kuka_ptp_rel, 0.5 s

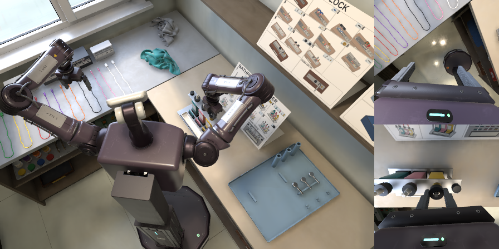R joints -53 143 35 114 -51 15 -156, 445 -220 956, 0 1 -100, -72 -70 0, 35. L joints -1 136 1 104 -75 44 111, 398 443 1180, 0 0 -100, 0 -100 0, 110. Torso joints 768. Base. Camera -359 -270 2190, 50 12 -86, 13 -99 -6

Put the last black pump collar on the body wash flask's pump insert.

R: PTP_REL {A1 -0.43, A2 0.10, A3 -0.14, A4 -0.01, A5 0.35, A6 -0.42, A7 0.09}
R: GRIP(25.0)
